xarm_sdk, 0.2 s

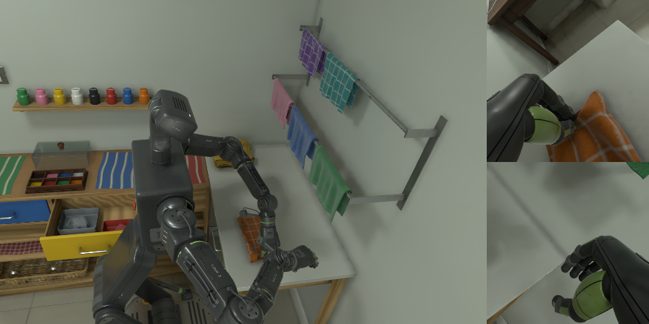R 473 -244 332, 30 11 -95, 88 35 32, 35, tips 15 22 124, 21 71 125, 4 71 125, -13 73 122, -28 75 109. L 408 -68 192, 0 8 -100, 8 99 8, 0, tips 13 -42 124, 19 -51 126, 5 -48 124, -12 -47 122, -28 -49 110. Base. Camera -48 -923 1383, 28 75 -60, 95 -28 10
right.set_servo_cartesian([473.3, -243.8, 331.8, 161.6, 0.3, 111.3])
right.set_gripper_position(309)
right.move_thumb(15.0, 21.5, 124.3)
right.move_index(21.4, 71.4, 125.4)
right.move_middle(3.5, 71.4, 125.1)
right.move_ring(-12.7, 72.6, 122.0)
right.move_little(-27.6, 74.5, 109.5)
left.set_servo_cartesian([408.3, -67.9, 191.7, 175.1, -0.2, 175.5])
left.set_gripper_position(0)
left.move_thumb(12.8, -42.3, 124.3)
left.move_index(19.4, -51.3, 125.8)
left.move_middle(4.7, -48.2, 124.1)
left.move_ring(-12.5, -46.9, 121.6)
left.move_little(-27.5, -48.6, 109.5)
base.move(0.0, 0.0, 0.0)

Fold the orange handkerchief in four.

right.set_servo_cartesian([473.3, -244.2, 331.7, 161.6, 0.3, 111.3])
right.set_gripper_position(311)
right.move_thumb(15.1, 21.3, 124.3)
right.move_index(21.4, 71.2, 125.4)
right.move_middle(3.6, 70.7, 125.0)
right.move_ring(-12.6, 72.2, 122.0)
right.move_little(-27.5, 74.7, 109.5)
left.set_servo_cartesian([407.3, -69.8, 192.6, 175.2, -0.2, 175.5])
left.move_thumb(15.8, -45.3, 122.3)
left.move_index(21.4, -52.3, 125.8)
left.move_middle(3.7, -54.2, 125.1)
left.move_ring(-12.5, -54.9, 121.7)
left.move_little(-28.5, -54.6, 109.5)
base.move(0.0, -0.1, 0.0)
